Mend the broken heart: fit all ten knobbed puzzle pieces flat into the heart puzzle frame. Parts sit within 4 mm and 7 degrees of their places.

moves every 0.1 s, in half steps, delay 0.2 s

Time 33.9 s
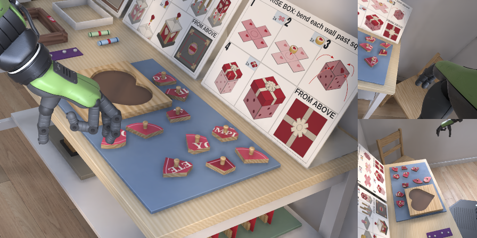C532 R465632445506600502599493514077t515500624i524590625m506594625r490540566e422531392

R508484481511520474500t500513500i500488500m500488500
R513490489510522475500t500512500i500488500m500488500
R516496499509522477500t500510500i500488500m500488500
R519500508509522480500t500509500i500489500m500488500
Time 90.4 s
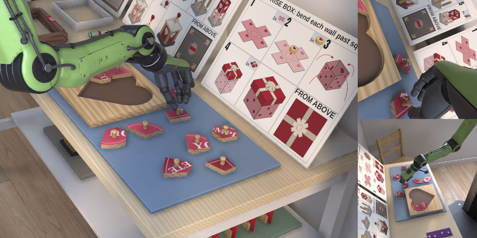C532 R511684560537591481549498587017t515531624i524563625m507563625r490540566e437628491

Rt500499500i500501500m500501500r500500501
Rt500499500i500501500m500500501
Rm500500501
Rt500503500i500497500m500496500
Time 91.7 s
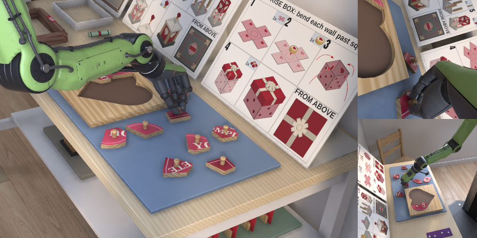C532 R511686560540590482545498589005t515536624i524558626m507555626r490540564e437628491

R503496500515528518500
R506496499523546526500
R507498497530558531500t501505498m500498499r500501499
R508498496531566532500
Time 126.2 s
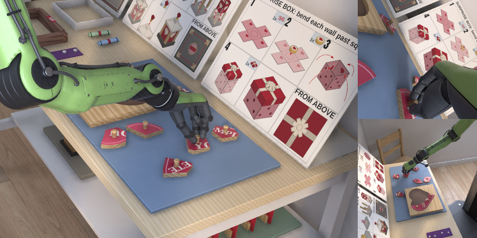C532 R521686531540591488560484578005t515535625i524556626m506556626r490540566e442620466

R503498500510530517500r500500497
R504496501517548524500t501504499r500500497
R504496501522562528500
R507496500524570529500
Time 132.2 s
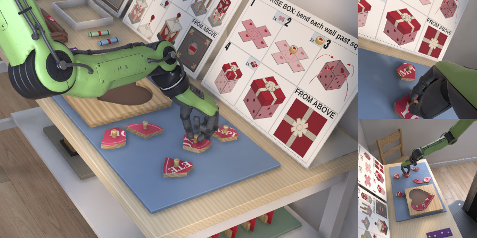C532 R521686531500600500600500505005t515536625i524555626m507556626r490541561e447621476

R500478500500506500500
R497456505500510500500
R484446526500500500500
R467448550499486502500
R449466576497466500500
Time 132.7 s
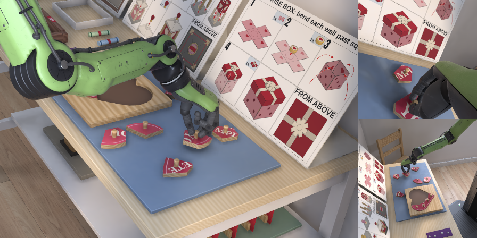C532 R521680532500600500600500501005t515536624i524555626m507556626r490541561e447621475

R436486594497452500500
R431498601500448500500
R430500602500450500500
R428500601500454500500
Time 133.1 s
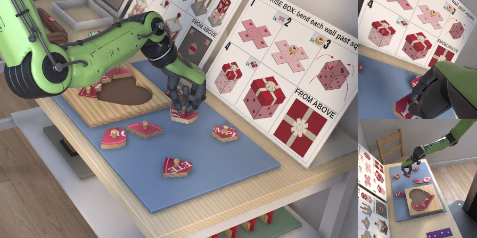C532 R510674548500600499596500527005t515536624i524555626m507556626r490541561e441625483

R430500602500456500500
R433500595500460500500
R440500588500464500500
R448500573500470500500
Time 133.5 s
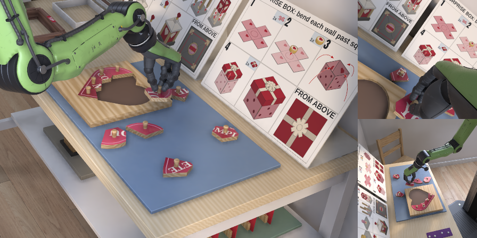C532 R496674569501600498583500556005t515536624i524555626m507556626r490541561e432630496

R457498560500474500500
R465500546500480500500
R475500536500486500500
R486500520
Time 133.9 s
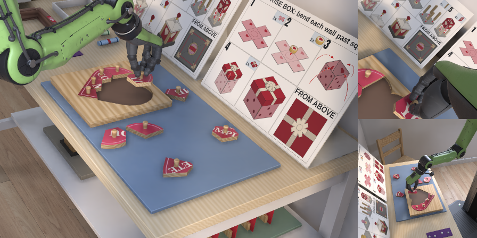C532 R486674583502600498569500573005t515536624i524555626m507556626r490541561e426631506

hold
hold
hold
R484500516504492498500
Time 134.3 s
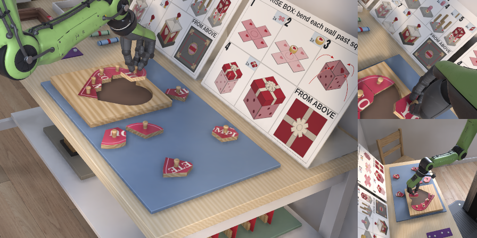C532 R483674586502600498566500575005t515536624i524555626m507556626r490541561e425631508

R471502531506486495500
R466512535507484493500
R469524530506488495500
R480530518504492498500
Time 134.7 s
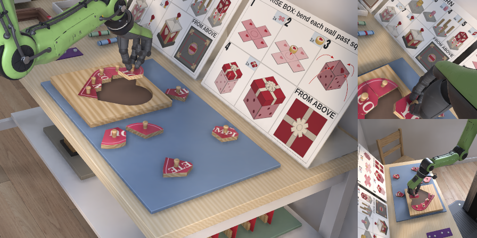C532 R479675591505600502560496580005t515536624i524555626m507556626r490541561e421631510

R493528507
R498518503
hold
hold
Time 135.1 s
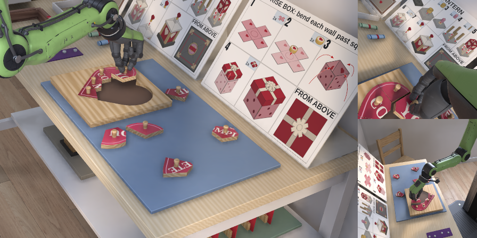C532 R477680594506600504557494582005t515536624i524555626m507556626r490541561e419631511

hold
R500500500502502501500
R501502498t501505499m499497498
R501508498
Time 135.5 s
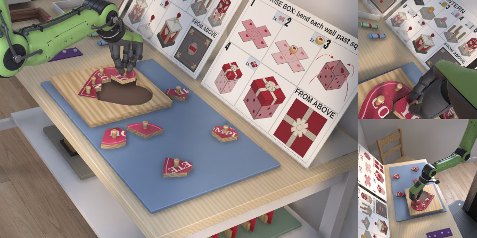C532 R477680594506600504557493582005t515536624i524555626m507556626r490541561e419631511

R500510500
R500510500
R500510500
R500508503m500499500
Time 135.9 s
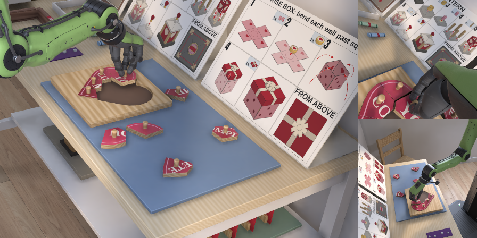C532 R477682594506600504557493582004t516536624i524555626m506555625r490541561e419631511

R501504506
R500502507
R500500507
R501500506
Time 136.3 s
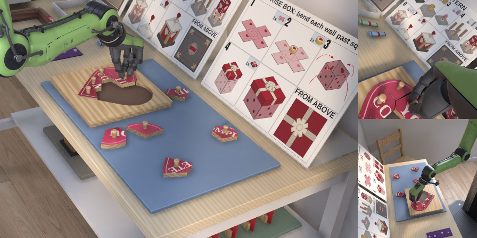C532 R477683595505600504557493582004t516536624i524555626m506556625r490541561e420631512

R500502503
hold
hold
Rt500503499
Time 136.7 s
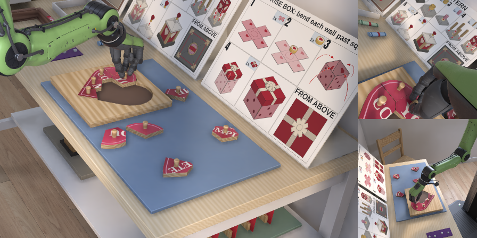C532 R477684595505600504557493582004t515536624i524555626m506556625r490541561e420631513

R500498500t500501500i500499500m500499500
Rt500499500i500501500m500501500
R500496500t500498500i500502500m500502500
R502482501t500497500i500504500m500504500
R508466499500502500500t500496500i500505500m500505500
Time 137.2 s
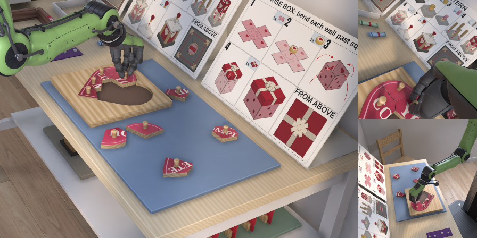C532 R477683595505600504557493582007t515535625i524556626m506557625r490541561e420631513

R535460485499510502500t500495500i500507500m500506500r500499502
R565464475498520503500r500499504
R590472466498530503500r500499504
R602478460497534505500r500500503
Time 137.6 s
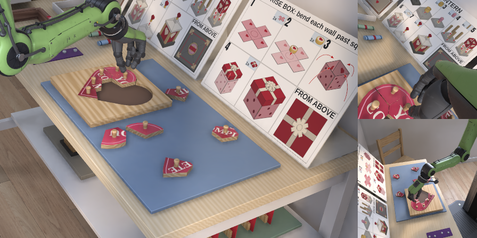C532 R482677593505600504561494579017t515530625i524563626m506563625r490541562e425630512

R599480460497534505500m501501500
R587482464498532503500
R574486469499526502500
R561488472499522502500
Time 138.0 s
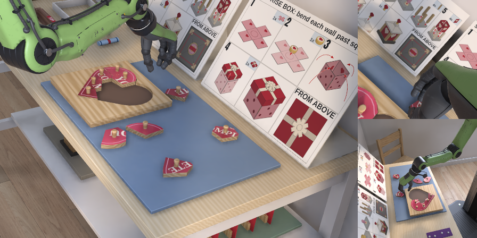C532 R501672586502600501578498562020t515529625i524564626m506564625r490540566e439626511

R547490479499516502500
R532494486499512502500
R517496493
hold
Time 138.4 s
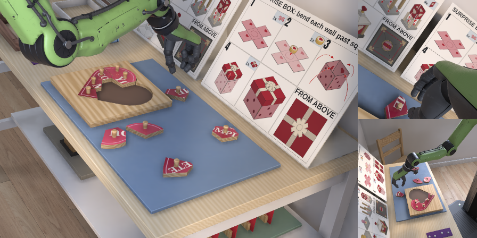C532 R513670581500600500587500550020t515529625i524564626m507565625r490541566e446623511

R501498498
hold
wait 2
R499506502505512506500
R498514506512526514500
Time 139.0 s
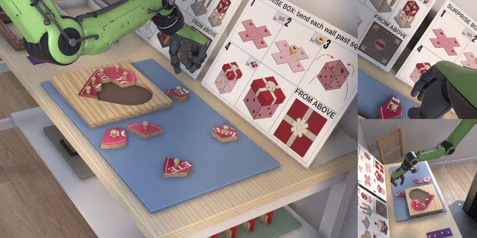C532 R514670580500600500587500549020t515529625i524564626m507565625r490541566e446623511

R497524510518542523500
R496532512520552527500
R495536511518558530500
R496536509514556529500
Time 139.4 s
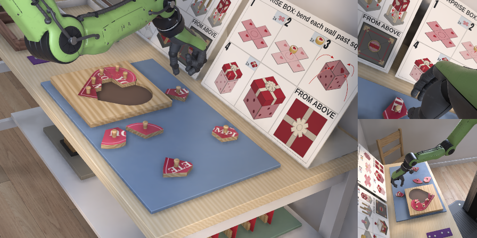C532 R513674583488598513597509524020t515529625i524564626m507565625r490541566e447622514

R499536509509550526500
R499540504504540522500t500501500i500498500m500499500
R500536503501528516500t500506499i500496499m500497499r500500499
R500528500500516510500t500503500i500498500m500497500r500500501
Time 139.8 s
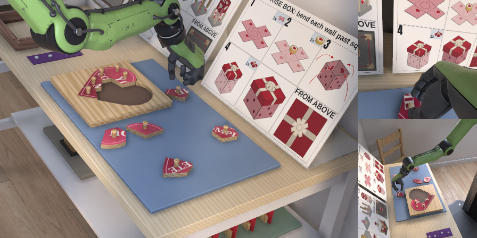C532 R512681585477594526596526493020t515529625i524564626m507565625r490541566e449619520

R501516498t500504499i500497499m500498499r500500499
R501506498500502500500t500499500i500501500m500499500r500500501
Ri500501500
hold
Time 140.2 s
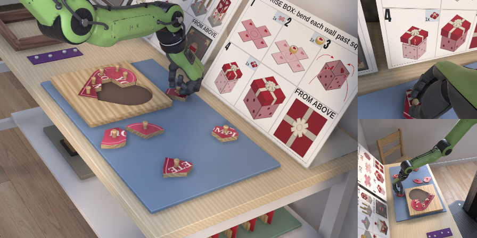C532 R512686585474592529593532483012t515534624i524561625m507561625r490541565e450617523

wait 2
Rt500504500i500495500m500496500
hold
Rt500504500i500495500m500495500
Rt500504500i500495500m500495500
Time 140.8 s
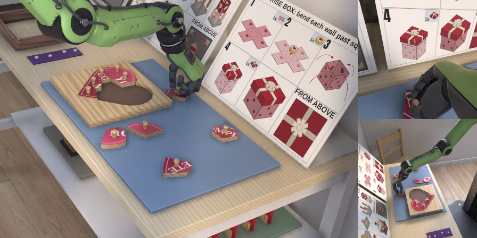C532 R512686585474592529593532483009t515535624i524558625m507558625r490541566e450617523

Rt500499500i500495500m499500500
Ri500495500
Rt500506498i499498499m500497498r500500499
Rt501508498i499500499r500500497
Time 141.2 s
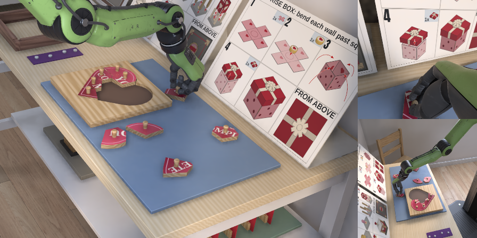C532 R512686585474592529593532483007t515534625i524554626m506557625r490541566e450617523

R498498499501492496500t501506499i499500499
R497498500499476487500r500500497
R496498502496454478500i500498499r500500497
R495498504493438468500t500504499m499496499
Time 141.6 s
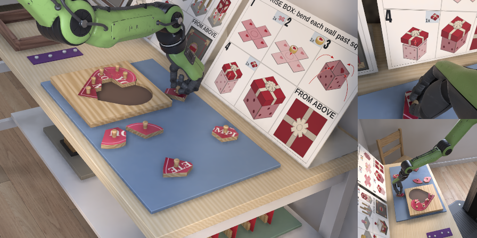C532 R512686585476593527596528490005t515536625i523555625m507557625r490541563e449619521

R495498504489428463500
R494498505481424462500
R493498507473422462500
R493500507468422462500
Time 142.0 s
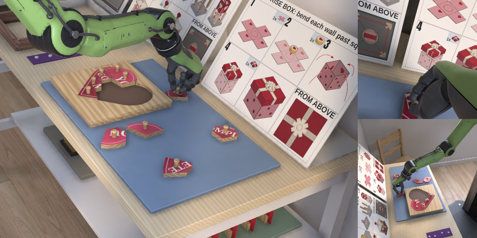C532 R512686585490599510593506537004t515536625i524554625m506556625r490541561e446622517

R493502507467424464500
R491502506465428466500
R492504504466436469500
R493504503468444475500t499504499r500501499
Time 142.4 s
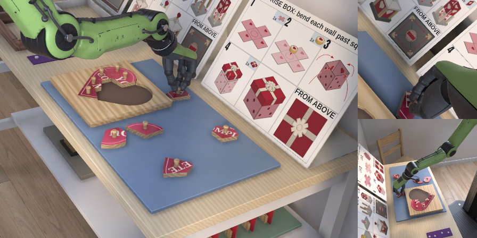C532 R511686585517598488560499580003t516536624i524554625m506555625r490541561e443623517

R496504502472456480500
R496502502479466485500
R497502500487478491500t499502500i500499500m500499500
Rt500501500i500499500m500500501r500499501
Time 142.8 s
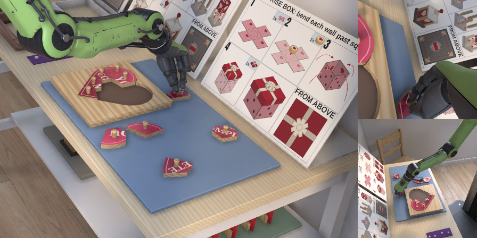C532 R511686585538590479531509595003t516536625i524554625m506555625r490542560e442623518

R500500500500502500500t500499500i500501500m500502500
R500500500505506503500t500497500i500503500m500503500
R502500501508514506500t500496500i500504500m500504500
R503500500513522509500t500496500i500504500m500504500
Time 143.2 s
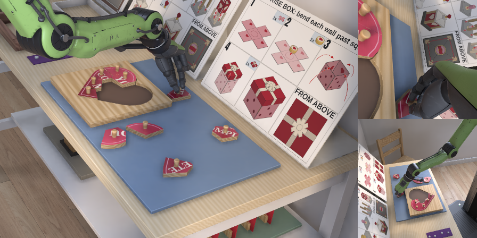C532 R511686585539590478529510595007t515534625i524556625m506557625r490541561e441624518

R504498498521536515500t500499500i500504500m500503500r500500501
R505498496530552524500m500502500r500500503
R507498497532558528500r500500504
R507500497529556528500
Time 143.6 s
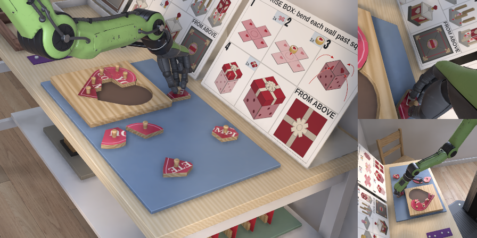C532 R511686585524596484552501586014t515532625i524561625m506561625r490540562e442623517

R504500498524550525500r500500502
R504500498521542519500i499501500
R504500498514528512500m501501500
R501500498505514506500
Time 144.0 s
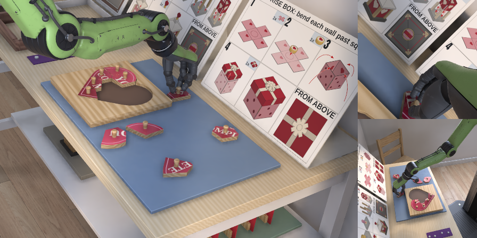C532 R511686585503600498579499561014t515532625i524561625m506561625r490540566e444623517

hold
hold
R502500497509518509500
R505500493516540519500
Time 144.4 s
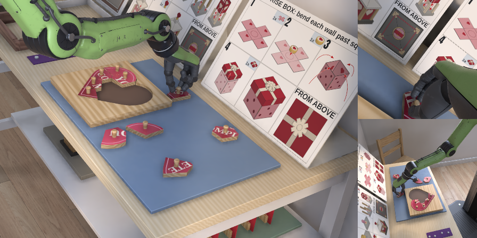C532 R512686585500600500583500556015t515532625i523562625m507562626r490540566e444623517

R506500492519554525500
R505498493518558527500
R505500493513552526500
R503500495508542520500t500506500i500496500m500495500
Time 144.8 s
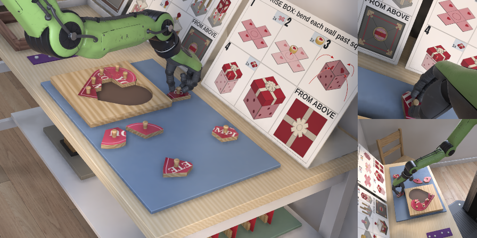C532 R512686584484597517597512521015t515532625i523562625m507562626r490540566e446622517

R502500497504524512500t500507500i500495500m500494500
R501500498t500507500i500495500m500494500
Rt500503500i500495500m500494500
Rt500505498i500498499m499498499
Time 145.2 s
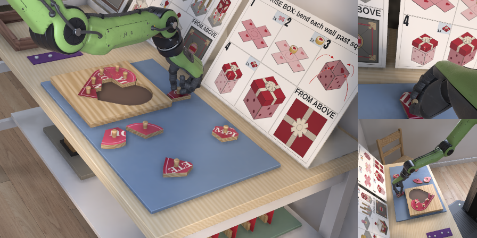C532 R512686584480596522598519507006t515537626i524558626m507557626r490540566e448620518

R500500500500500500500t500507497r500500498
R500500500501498498500r500500497
R497498500497486493500
R497496500495472487500t500504499i499497499m500498499r500500497
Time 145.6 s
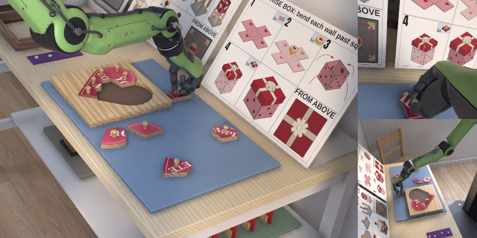C532 R512686584480596522598518507004t515538624i524558625m506557626r490540564e448621518

R496496502492460480500
R495498504487452476500
R497500505485452477500
R497502505485458480500
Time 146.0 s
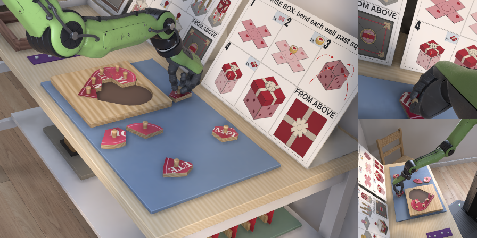C532 R512686584489599512594507532004t515538624i524559625m506557626r490540561e446622516

R498504503489468485500
R496504502491476489500
R497504500495486494500
hold
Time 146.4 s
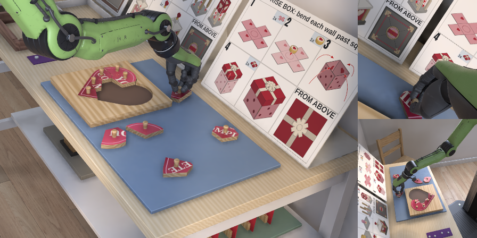C532 R512686584500600501583500555004t515538624i524559625m506556625r490540561e445623516

hold
hold
R500478500500502500500
R496456499
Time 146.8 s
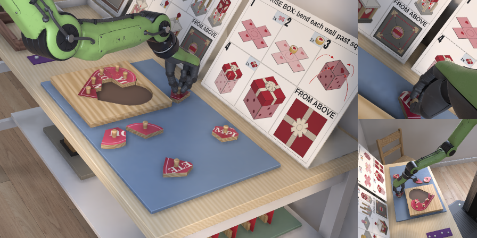C532 R512686584500600500583500556004t515538624i524559625m506556625r490540561e444623516

R479438495
R456442486500498500500
R426460477500492500500
R400486471499486502500
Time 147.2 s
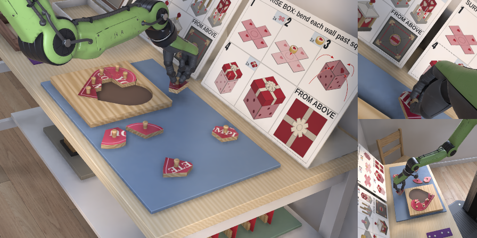C532 R508676583500600500583499556004t515538624i524559625m506556625r490540561e441625511

R396500471499484502500
R405502475502484501500
R420502478502486501500
R432502481499488502500
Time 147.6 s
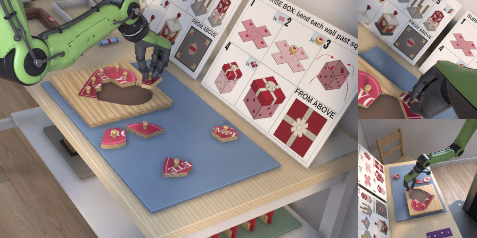C532 R486674576500600501576499565004t515538624i524559625m506556625r490540561e428631500

R448502487499490502500
R463502491500492500500
R478500497
hold
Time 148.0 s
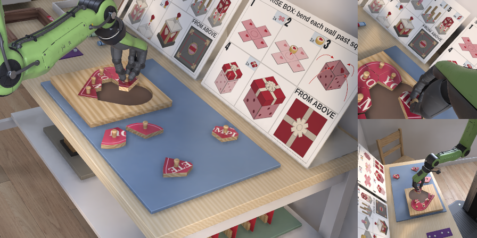C532 R476674573500600501571500570004t515538624i524559625m506556625r490540561e419632494

R499500502
hold
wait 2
R482498502499496502500
R464500502499492502500
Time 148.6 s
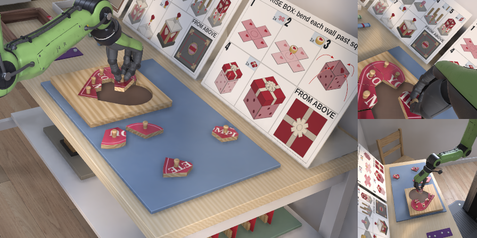C532 R476674573500600501571500570004t515538624i524559625m506556625r490540561e418632494

R453510504502488501500
R453520504502488501500
R469528502
R487532501500496500500
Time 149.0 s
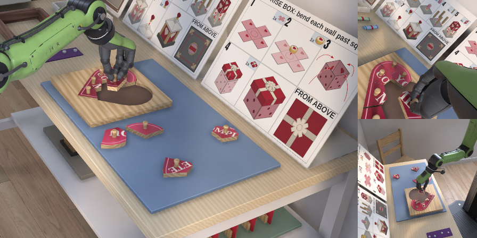C532 R469675573499600501567500575004t515538624i524559625m506556625r490540561e412633494

R497528500500498500500
R499520502
R499514502
R499510502
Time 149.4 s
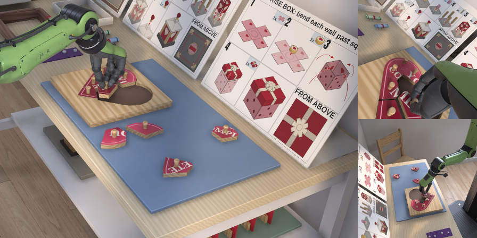C532 R466682573499600501565500576004t515538624i524559625m506556625r490540561e410633493

R498508499
R498506496
R498504496
R498502499
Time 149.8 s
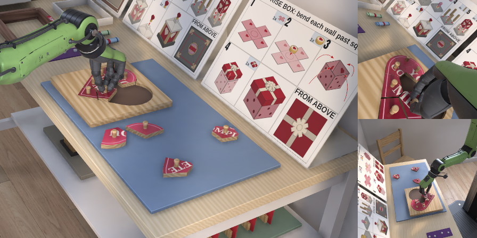C532 R465683573499600501565500576004t515538624i524559625m506556625r490540561e410633493

hold
hold
Rt500502500i500498500m500499500
Rt501500500i500500501m500499500
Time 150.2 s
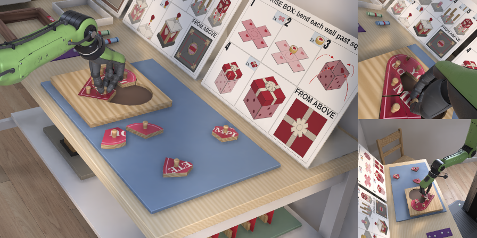C532 R465684573499600501565500576004t515538624i524559625m506556625r490540561e409633493

Rt500498500i500502500m500502500
Rt500497500i500503500m500503500
Rt500496500i500504499m500505500
Rt500493500i500506500m500506500r500500501
